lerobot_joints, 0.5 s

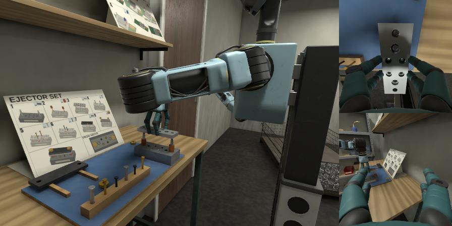R joints 11 30 33 100 -71 92 -147, 473 -320 1157, 46 89 -7, 89 -46 2, 112, tips 19 -66 131, 19 66 131, -19 66 131, -19 -66 131. L joints 71 41 -75 116 -102 98 -16, 407 113 994, 0 0 -100, 2 -100 0, 49, tips 19 32 130, 19 -33 131, -19 -33 131, -19 32 131. Torso joints 755. Base. Camera 5 774 1226, 46 -87 -20, -88 -47 4
{"right_j1.pos": 10.9, "right_j2.pos": 29.9, "right_j3.pos": 32.6, "right_j4.pos": 100.3, "right_j5.pos": -71.4, "right_j6.pos": 91.7, "right_j7.pos": -146.9, "right_grip.pos": 100, "right_thumb_x.pos": 18.6, "right_thumb_y.pos": -65.8, "right_thumb_z.pos": 131.2, "right_index_x.pos": 18.6, "right_index_y.pos": 65.7, "right_index_z.pos": 131.2, "right_middle_x.pos": -18.6, "right_middle_y.pos": 65.7, "right_middle_z.pos": 131.2, "right_ring_x.pos": -18.6, "right_ring_y.pos": -65.7, "right_ring_z.pos": 131.2, "left_j1.pos": 71.5, "left_j2.pos": 40.7, "left_j3.pos": -75.3, "left_j4.pos": 115.9, "left_j5.pos": -101.8, "left_j6.pos": 97.9, "left_j7.pos": -16.1, "left_grip.pos": 44, "left_thumb_x.pos": 18.6, "left_thumb_y.pos": 32.0, "left_thumb_z.pos": 130.1, "left_index_x.pos": 18.6, "left_index_y.pos": -33.1, "left_index_z.pos": 130.7, "left_middle_x.pos": -18.6, "left_middle_y.pos": -33.2, "left_middle_z.pos": 130.9, "left_ring_x.pos": -18.6, "left_ring_y.pos": 32.1, "left_ring_z.pos": 130.6, "t1.pos": 755.1, "forward.pos": 0.0, "left.pos": 0.0, "turn_left.pos": 0.0}

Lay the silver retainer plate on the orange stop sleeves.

{"right_j1.pos": 10.8, "right_j2.pos": 29.9, "right_j3.pos": 32.7, "right_j4.pos": 100.4, "right_j5.pos": -71.4, "right_j6.pos": 91.8, "right_j7.pos": -146.9, "right_grip.pos": 100, "right_thumb_x.pos": 18.6, "right_thumb_y.pos": -65.8, "right_thumb_z.pos": 131.2, "right_index_x.pos": 18.6, "right_index_y.pos": 65.7, "right_index_z.pos": 131.2, "right_middle_x.pos": -18.6, "right_middle_y.pos": 65.7, "right_middle_z.pos": 131.2, "right_ring_x.pos": -18.6, "right_ring_y.pos": -65.7, "right_ring_z.pos": 131.2, "left_j1.pos": 70.3, "left_j2.pos": 40.7, "left_j3.pos": -76.4, "left_j4.pos": 115.5, "left_j5.pos": -103.5, "left_j6.pos": 96.5, "left_j7.pos": -16.4, "left_grip.pos": 30, "left_thumb_x.pos": 18.6, "left_thumb_y.pos": 3.0, "left_thumb_z.pos": 120.0, "left_index_x.pos": 18.6, "left_index_y.pos": 11.0, "left_index_z.pos": 110.9, "left_middle_x.pos": -18.6, "left_middle_y.pos": 11.5, "left_middle_z.pos": 110.7, "left_ring_x.pos": -18.6, "left_ring_y.pos": -11.4, "left_ring_z.pos": 111.0, "t1.pos": 755.3, "forward.pos": -0.1, "left.pos": 0.2, "turn_left.pos": 0.0}
